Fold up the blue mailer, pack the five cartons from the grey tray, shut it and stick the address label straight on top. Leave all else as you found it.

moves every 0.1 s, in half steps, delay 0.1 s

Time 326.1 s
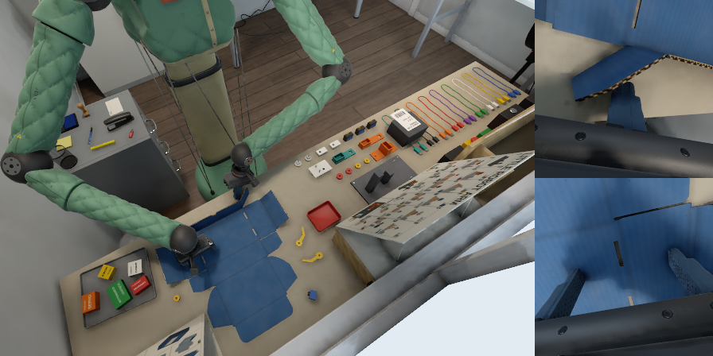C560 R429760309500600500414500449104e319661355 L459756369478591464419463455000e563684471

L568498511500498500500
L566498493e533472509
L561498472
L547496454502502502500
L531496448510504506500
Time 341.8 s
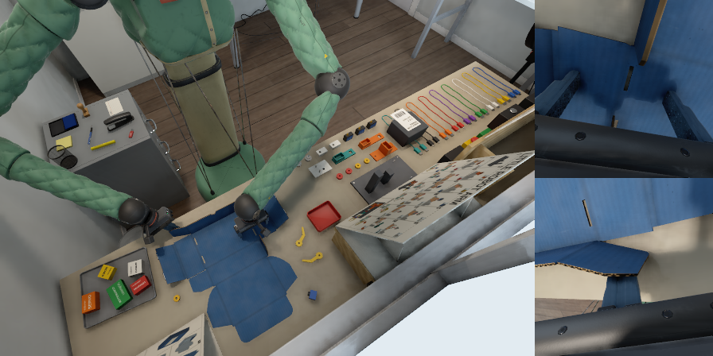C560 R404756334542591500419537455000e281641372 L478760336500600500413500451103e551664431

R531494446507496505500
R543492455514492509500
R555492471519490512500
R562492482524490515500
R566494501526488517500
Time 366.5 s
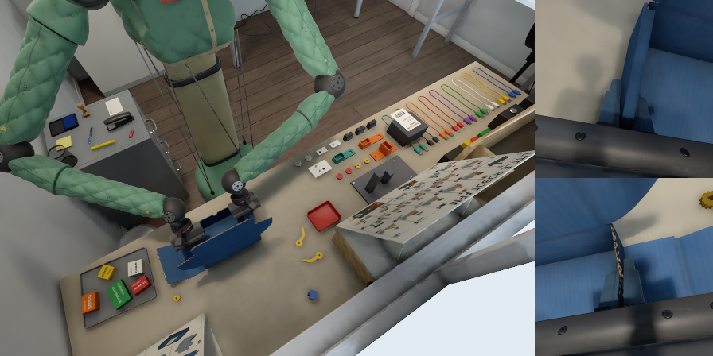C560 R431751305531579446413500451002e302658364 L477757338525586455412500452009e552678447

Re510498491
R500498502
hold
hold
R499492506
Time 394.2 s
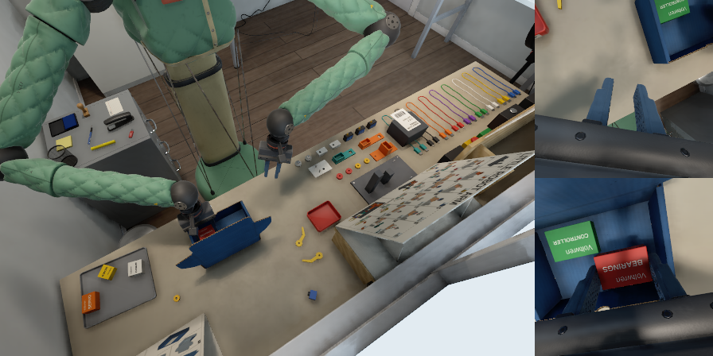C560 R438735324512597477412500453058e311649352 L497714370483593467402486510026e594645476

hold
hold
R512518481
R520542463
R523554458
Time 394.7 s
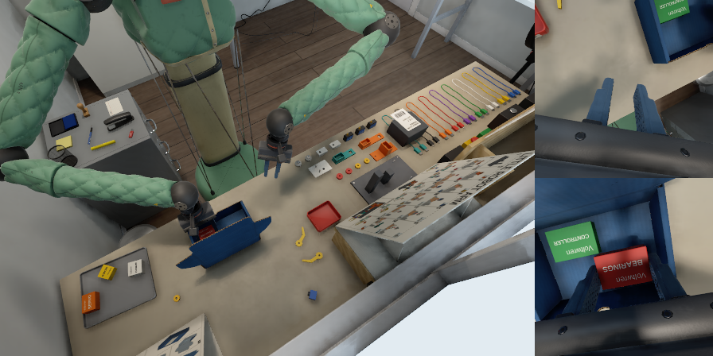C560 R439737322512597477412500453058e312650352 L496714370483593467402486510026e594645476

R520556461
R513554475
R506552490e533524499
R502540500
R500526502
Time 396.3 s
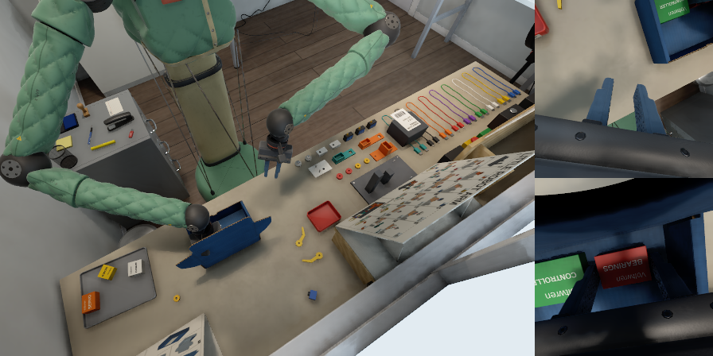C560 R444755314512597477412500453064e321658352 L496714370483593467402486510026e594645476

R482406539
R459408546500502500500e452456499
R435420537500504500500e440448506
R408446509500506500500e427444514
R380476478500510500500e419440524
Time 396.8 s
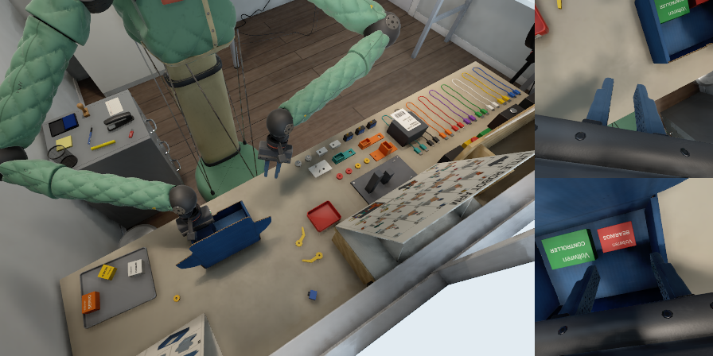C560 R438736320512597477411500454064e308647352 L496714370483593467402486510026e594646476

R363498455500514500500
R357504448500514502500
R360504452500512502500
R362502451500512500500
R378510458500512500500
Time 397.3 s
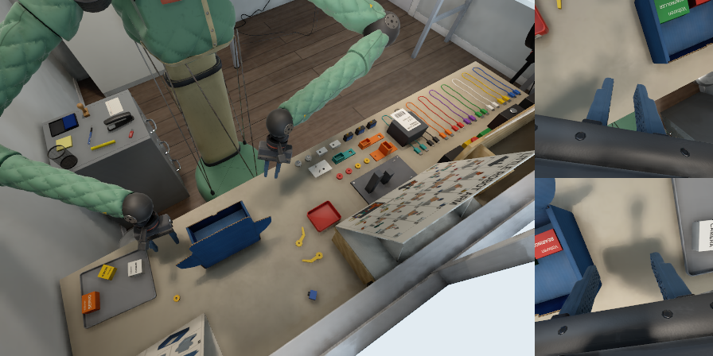C560 R401733310509597476407500464064e286630361 L496714370483593467402486510026e594645476

R390518459500510500500
R405528462500508500500e482476510
R420534465500506500500
R441528474
R471514490
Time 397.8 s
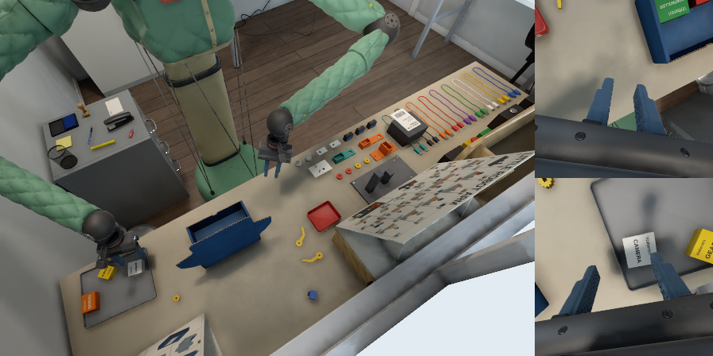C560 R374739299508597476404500472064e276619367 L497714370483593467402486510026e594645477

hold
hold
R501494504
hold
R500500502
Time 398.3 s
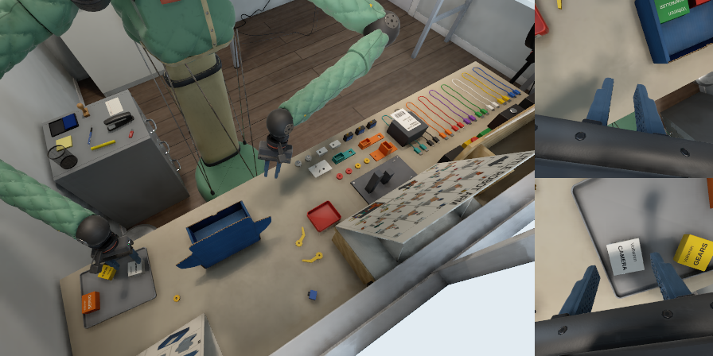C560 R370741298507597476404500472064e275619368 L496714370483593467402486510026e594645477

R500524502
R500546500500502500500
R502552502
R502546500
R500536502
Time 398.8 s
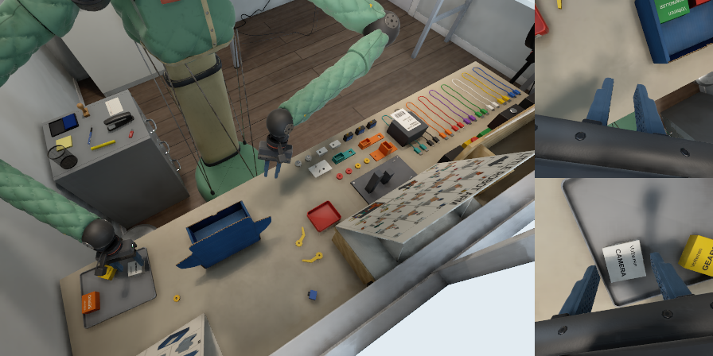C560 R370749297507597476404500473064e278624367 L496714370483593467402486510026e594645476

R501530504
R501516504498500500500
hold
R500496502
hold
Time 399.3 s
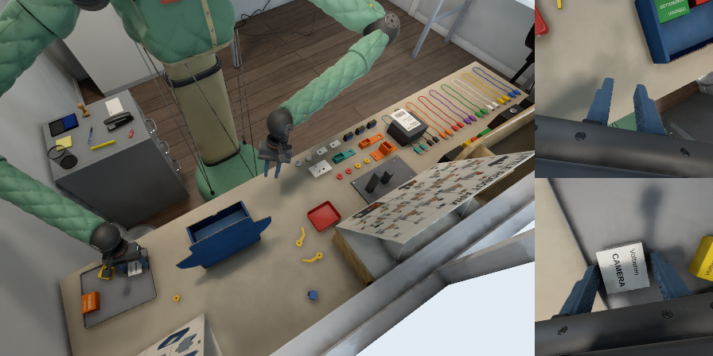C560 R370756297507597475404500473064e280628366 L496714370483593467402486510026e594645477

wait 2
R500496502500500500460
R500496502500500500460
R501496504500500500460
R501496504500500500490
R501480504500500500490
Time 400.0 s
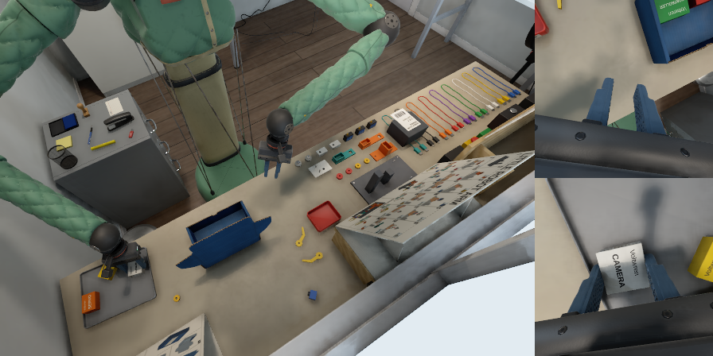C560 R370756297507597475404500473049e280628366 L496714370483593467402486510026e594645477

R500450502500500500490
R512424506
R530412516500496500500
R560414527500494500500
R583426539500492500500e522504479
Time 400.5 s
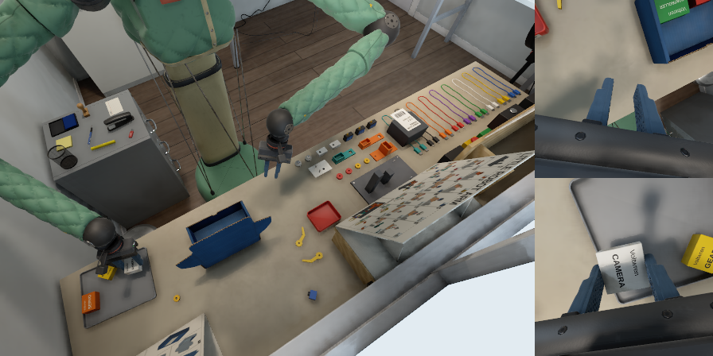C560 R373743299508597475404500472049e277622367 L496714370483593467402486510026e594645477

R608448549500488500500
R621470554500486500500
R635486562500484500500
R637492563500484500500
R631496561500484500500e581568461
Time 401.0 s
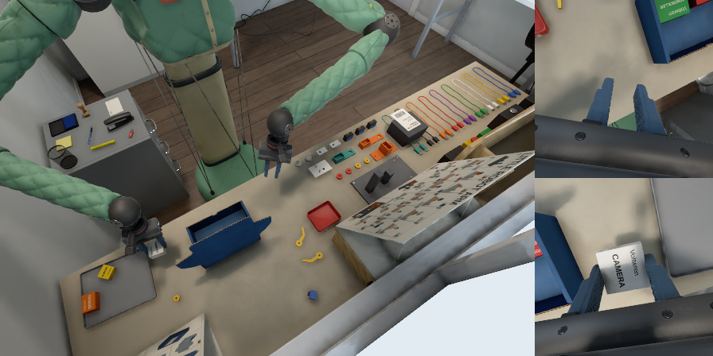C560 R400732311510597476408500462049e285629361 L497714370483593467402486510026e594645476

R620500559500486500500e584566464
R604506552e580562472
R589516549500496500500e573560479
R561514535e556544485
R529506520
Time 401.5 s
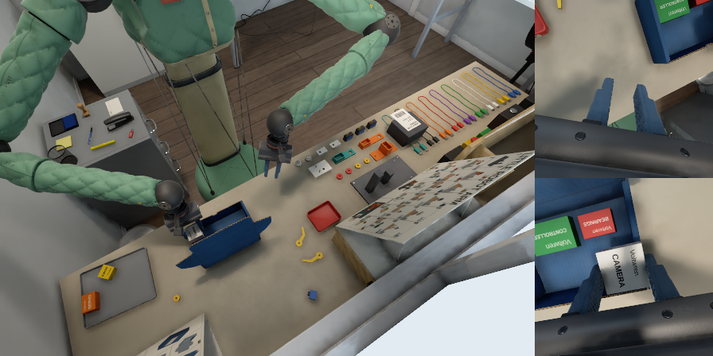C560 R430734324512597478412500453049e303644354 L497714370483593467402486510026e594645476

hold
R498496502
hold
R500512502
R500540502
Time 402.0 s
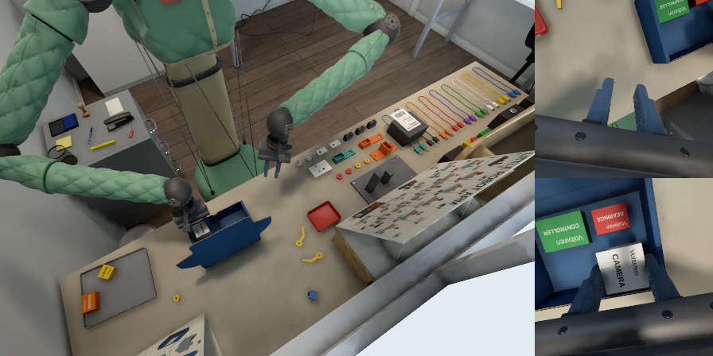C560 R433735326512597478412500453049e306647354 L496714370483593467402486510026e594645476

R501558504
R501560504
R500556502
R501552504
R501538504e520520499
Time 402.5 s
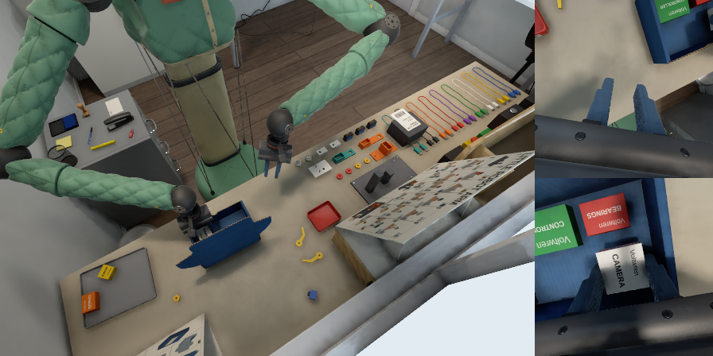C560 R433749326512597478412500453049e309653356 L497714370483593467402486510026e594645476

R498528502e518514498
R500514502e514510499
Re512508499
hold
hold
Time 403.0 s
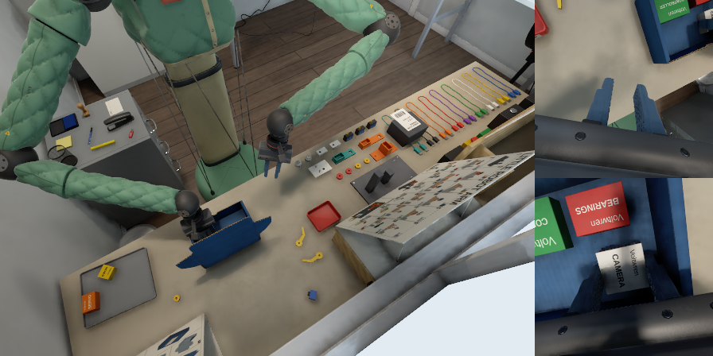C560 R434756326512597478412500453049e311656357 L497714370483593467402486510026e594645476

R500498502498502500514
R500498502498502500506
R500498502500500500500
R498496502
hold
R501496504
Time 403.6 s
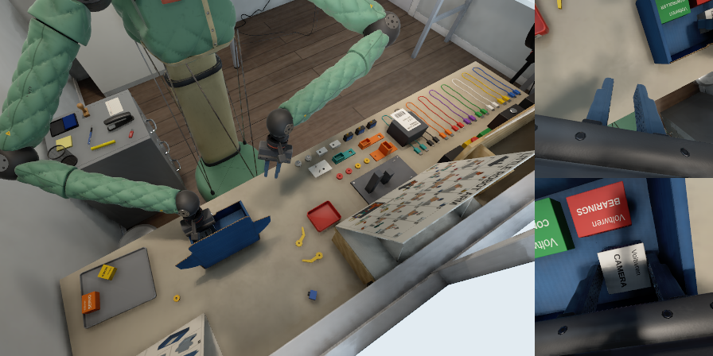C560 R433756326512597477412500453055e311656357 L496714370483593467402486510026e594645476

R501478504
R501446504
R499414504
R496392511e482456484
R471402500
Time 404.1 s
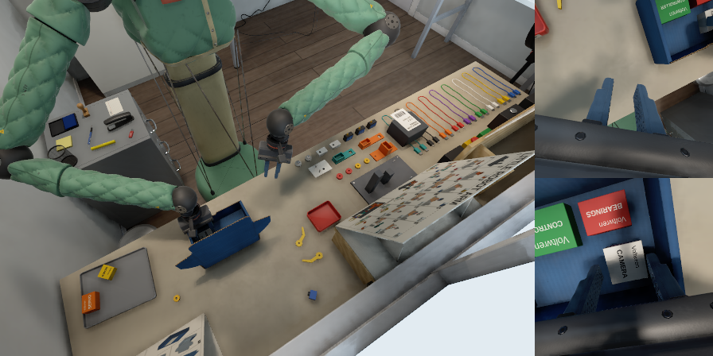C560 R433747327512597477412500453055e308652356 L496714370483593467402486510026e594645476

R430426471500504500500
R395462444500506500500
R377486429500506500500
R372498423500506500500e437436520
R372500423500506500500e445438521
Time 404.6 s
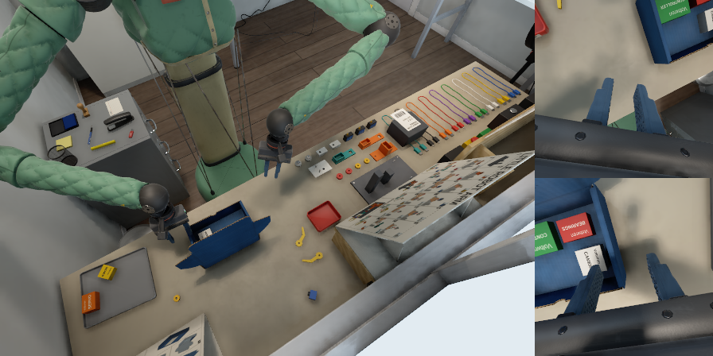C560 R414732317511597477410500456055e292635358 L496714370483593467402486510026e594645476

R369498421500506500500e452442521
R372498423500506500500
R372500423500506500500
R369500421498506500500
R367500420498506500500
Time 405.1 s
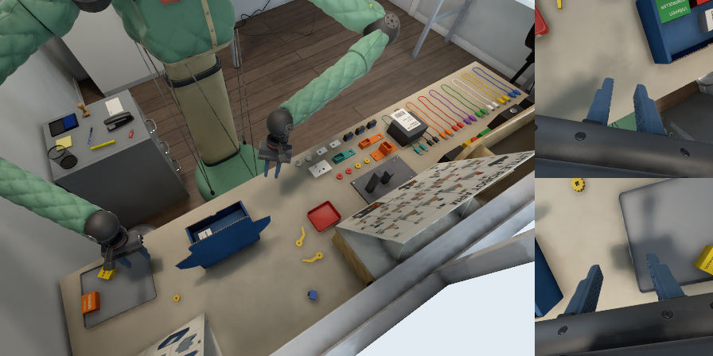C560 R381732296511597477408501461055e278619365 L497714370483593467402486510026e594645477

R372502423500506500500
R381506429500506500500
R396516438498506502500
R410526447
R424534454500504500500
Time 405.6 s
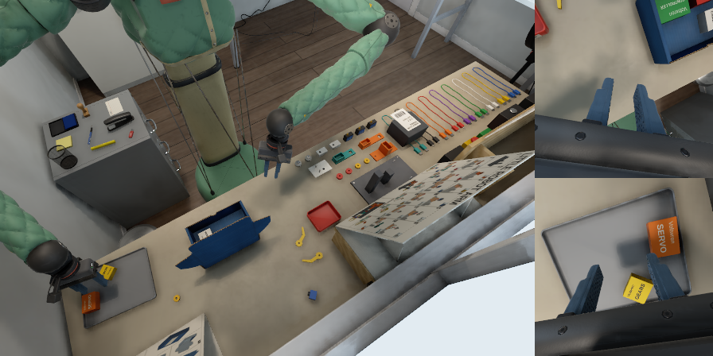C560 R349735276509597476406500466055e272613369 L496714370483593467402486510026e594645477

R445528467500504500500e517520486
R472514486
hold
hold
hold
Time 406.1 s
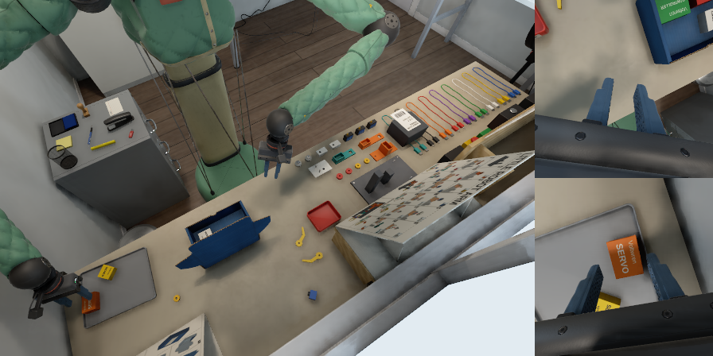C560 R337741269509597476405500468055e273614368 L496714370483593467402486510026e594645477

hold
R500522500500498500504
R502548498
R502554500
R500544502498498500500
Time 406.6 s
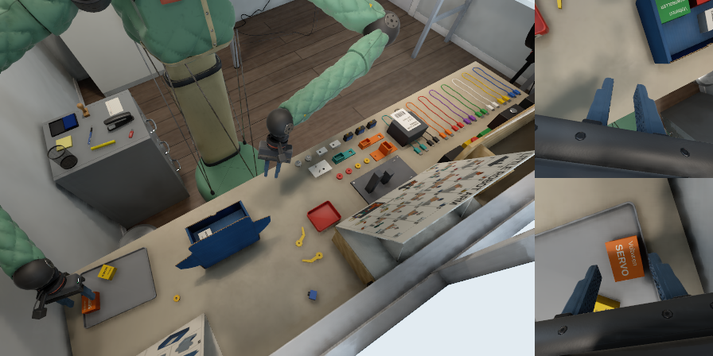C560 R337746268509597476406500467059e275618367 L496714370483593467402486510026e594645477

R498536502
R501530504
R500514502
hold
hold
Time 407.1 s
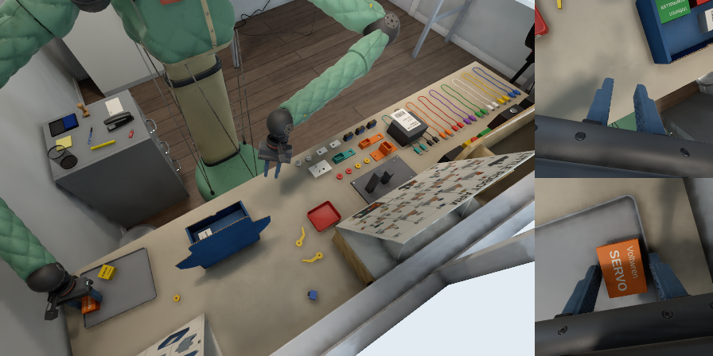C560 R337756268509597476406500466059e278623366 L496714370483593467402486510026e594645477

R503496503500500500460
R501496504500500500460
R501496504500500500460
R500496502500500500490
R500490502500500500490
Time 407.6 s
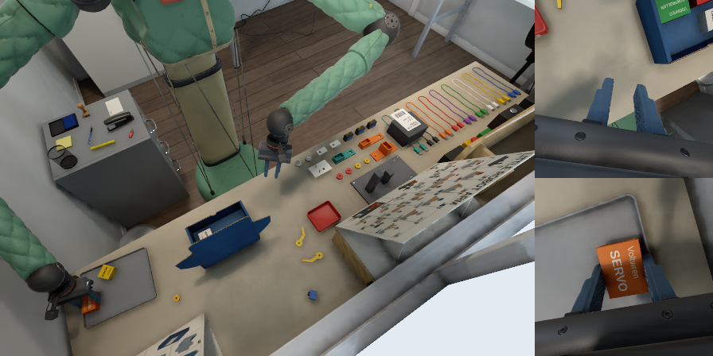C560 R337756268509597476406500466045e278623366 L496714370483593467402486510026e594645477

R501464504500500500490
R503436505
R520414514
R541410528500498500500
R567418542500496500500
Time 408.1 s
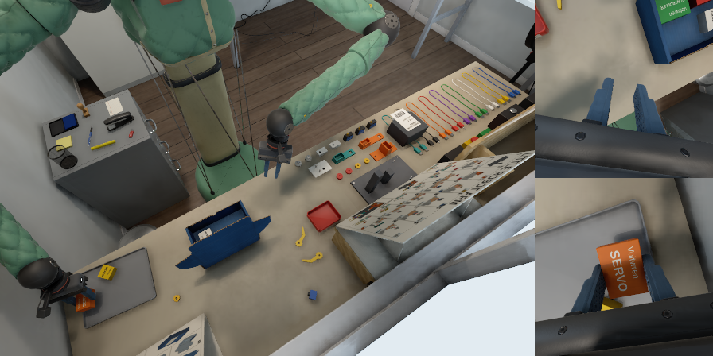C560 R339743270509597476406500466044e275617368 L496714370483593467402486510026e594645477

R586436554500496500500
R609460565500496500500
R619482571500496500500e524526480
R630494577500496500500e535540474
R628496576500496500500e539546473
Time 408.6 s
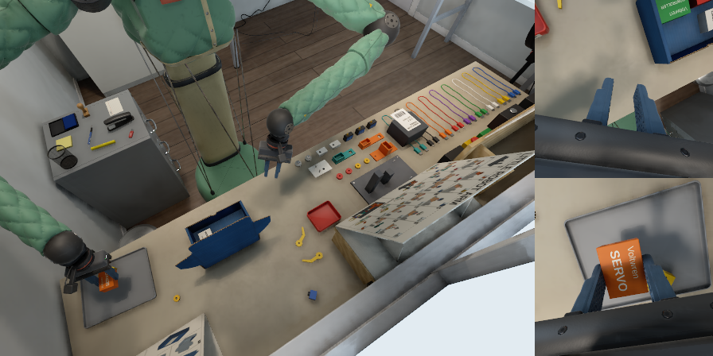C560 R365732285509597476407500463044e273614368 L497714370483593467402486510026e594645477

R626496578500494500500e545554471
R629496579e549558470
R626494576500496500500e558560466
R628496577502496500500
R626494576500496500500
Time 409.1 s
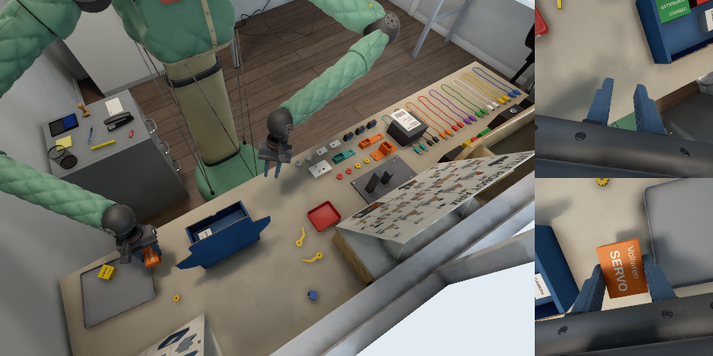C560 R398732304510597476409499459044e283626362 L496714370483593467402486510026e594645477

R626496576500496498500
R626496576500494498500e581570469
R626496576e591568467
R626494574500496500500e598568470
R626496576500496500500e605572474
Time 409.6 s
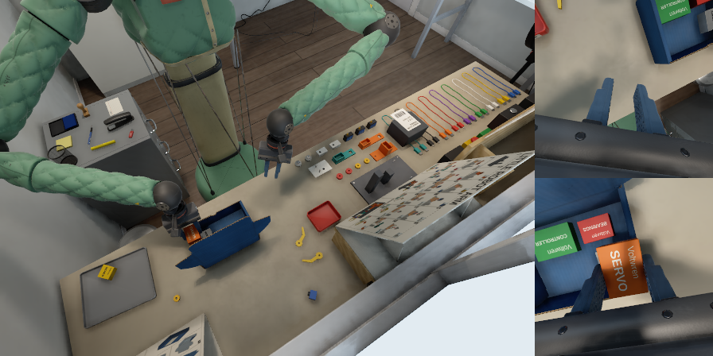C560 R430732323512597477410500456044e301642355 L497714370483593467402486510026e594645476

R616500570500496500500e604568478
R609504565e603564483
R595512556500498500500e594556489
R576516544e581546494
R545510529
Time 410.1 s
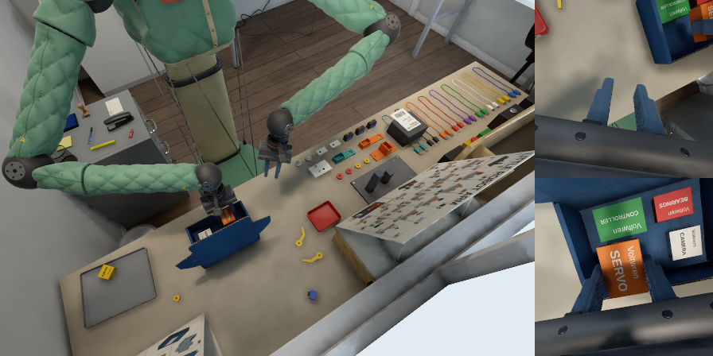C560 R458734339512597477412500453044e325658350 L497714370483593467402486510026e594645476

R515500511
hold
hold
hold
hold
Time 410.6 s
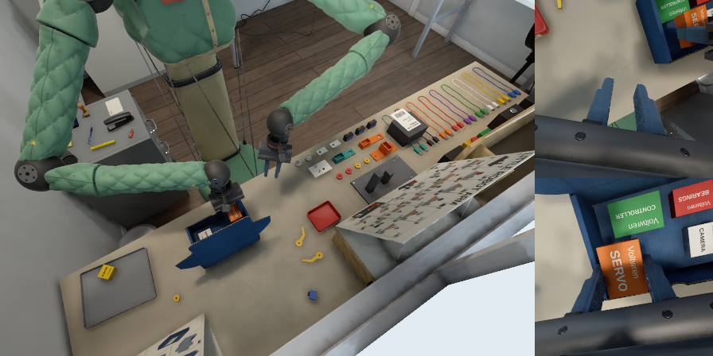C560 R462735341512597477412500453044e331662350 L497714370483593467402486510026e594646476

R500498500
R498498500
hold
hold
hold
R499526504
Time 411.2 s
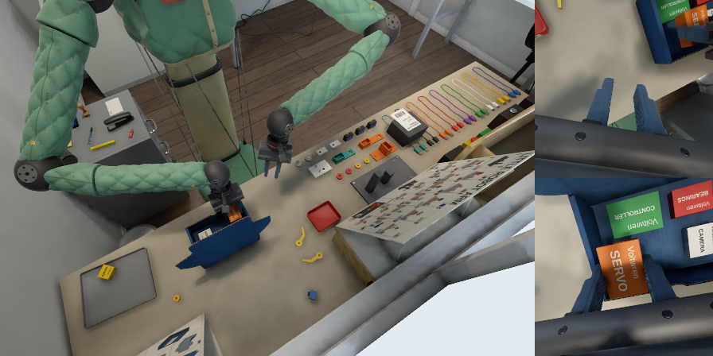C560 R462735341512597477412500453044e330661350 L497714370483593467402486510026e594646476

R499552504500498500500
R499566504
R498558502
R499554504e516518509
R498546502
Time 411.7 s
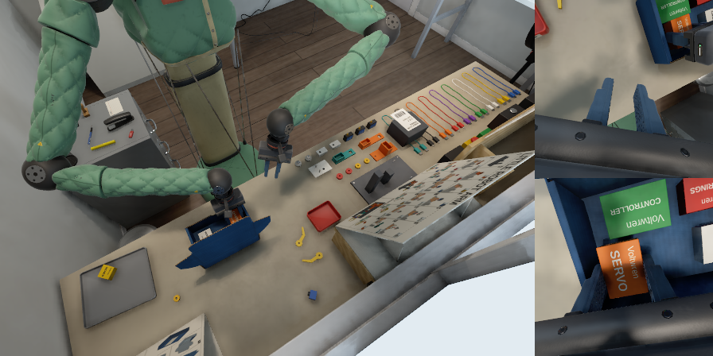C560 R461748341512597478412500453044e331666353 L497714370483593467402486510026e594646476

R498534502
R498520502
R500508502
hold
hold
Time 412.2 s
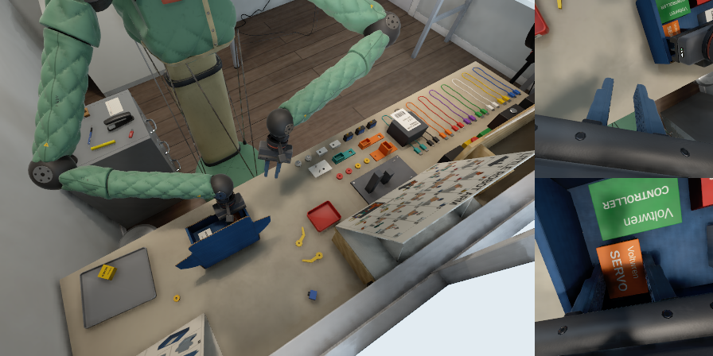C560 R461756341512597477412500453044e333669355 L497714370483593467402486510026e594645476

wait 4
R501496504
hold
hold
hold
R498498502498500500514
R498498502498500500506
hold
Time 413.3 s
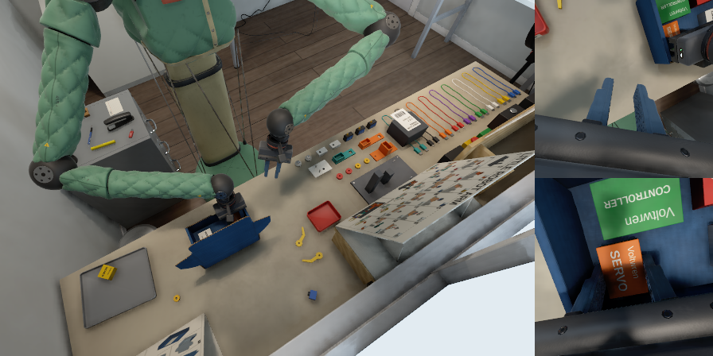C560 R461756342512597477412500453044e333669355 L497714370483593467402486510026e594645476

R500496502
hold
hold
R500480502
R500448502
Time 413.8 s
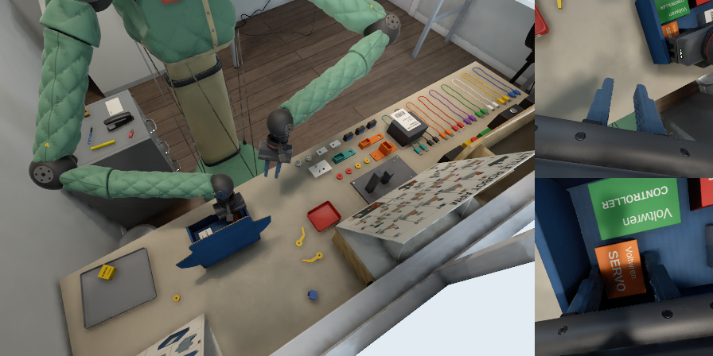C560 R461756342512596477412500453050e333669355 L497714370483593467402486510026e594645476

R497416505e495470479
R492394512
R470402503500504500500
R430426483502510500500
R390458459500518500500e411444506
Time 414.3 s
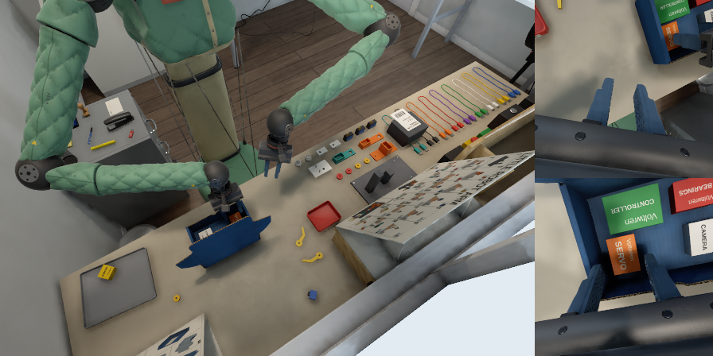C560 R459737343512596477412500453050e328662351 L497714370483593467402486510026e594645476

R367482448500522500500e399438515
R360498444500524500500e401440523
R357502440500526500500e406438528
R359500440500524502500e412436528
R364500443500524502500e422436528
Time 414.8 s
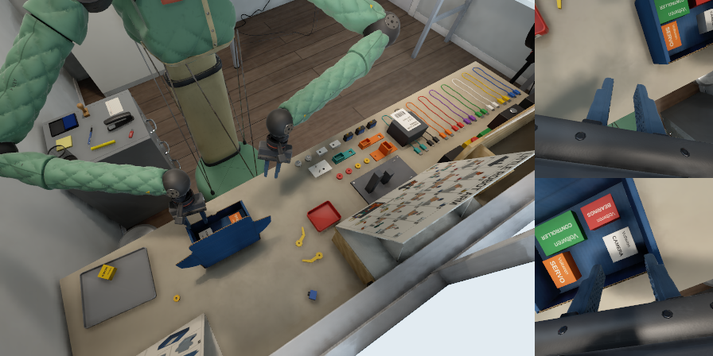C560 R426732329508596475404500471050e301645356 L496714370483593467402486510026e594646476

R360500442500526500500
R360500444500526500500
R358500442500524500500
R359498440498524500500
R362498443498524500500
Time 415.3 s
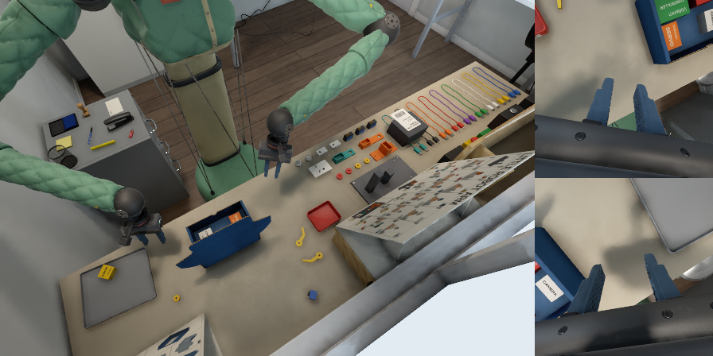C560 R390733313502597474400500493050e280627365 L496714370483593467402486510026e594645476

R367500446500524500500
R373508449500524500500
R390518457500520500500
R402526465500520502500e493484504
R413532470500518502500
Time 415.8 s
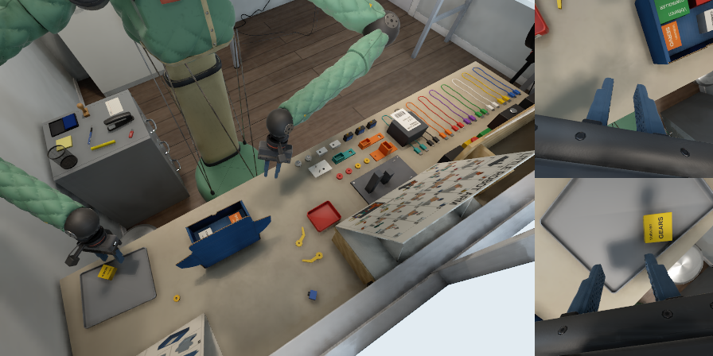C560 R357735299497597474401501514050e270613372 L496714370483593467402486510026e594645477

R438528479498514500500
hold
R492500502
hold
hold
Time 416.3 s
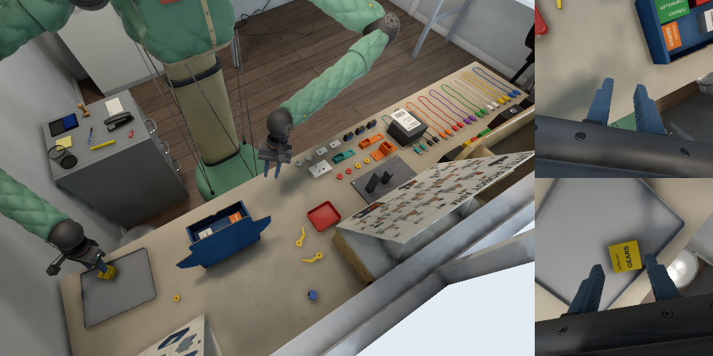C560 R343741294494597475403500523050e269611373 L496714370483593467402486510026e594645477

hold
R502496502
hold
R502496502
hold
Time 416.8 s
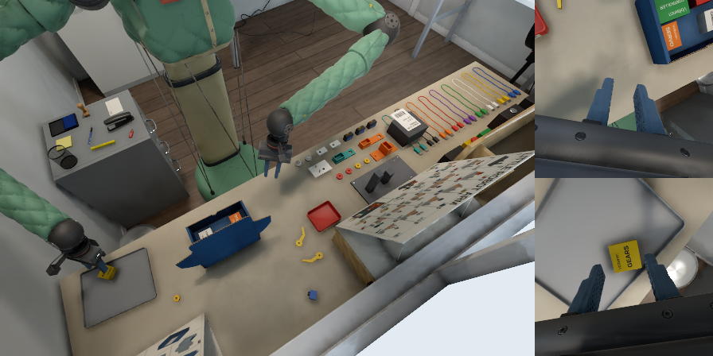C560 R344741294494597474403500523050e269611373 L496714370483593467402486510026e594645477

hold
hold
R500522502500500500509
R500546500
R500556500
R500544498
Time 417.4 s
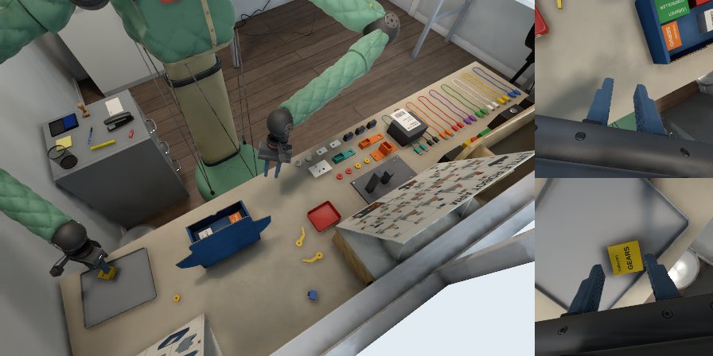C560 R344746294494597475403500523051e270615372 L497714370483593467402486510026e594645477

R500538502
R499530504
R499514504
hold
R500496502
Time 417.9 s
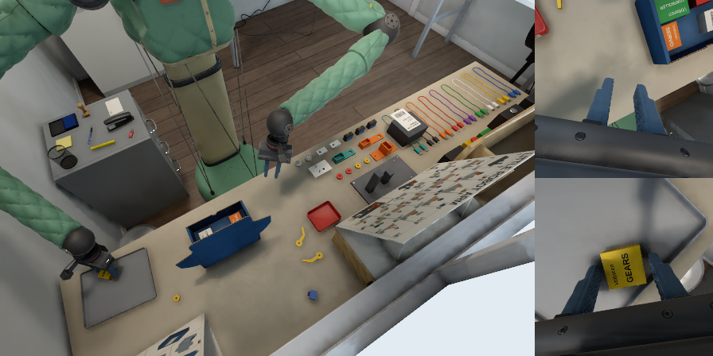C560 R344756294494597475403500523059e273621371 L496714370483593467402486510026e594645477

hold
R500496502500500500460
R500496502500500500460
R500496502500500500460
R500496502500500500460
R500496502500500500490
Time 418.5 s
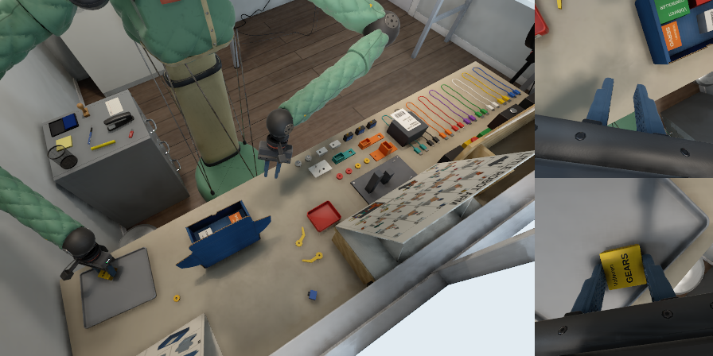C560 R344756294494597475403500523044e273621371 L496714370483593467402486510026e594645477

R500496502500500500490
R501490504500500500490
R501464504
R505432505
R527408510498492500500
R556406520500484500500
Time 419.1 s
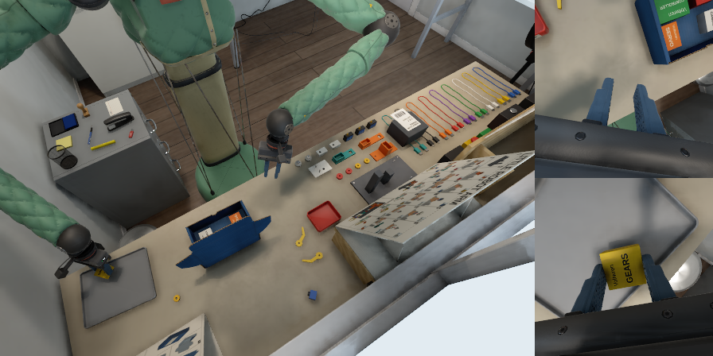C560 R344747294494597475403500523044e271617372 L496714370483593467402486510026e594645477

R592420534500476500500
R616442543500472500500
R636468549500470500500
R643488554500468500500e551560462
R653496560500466500500
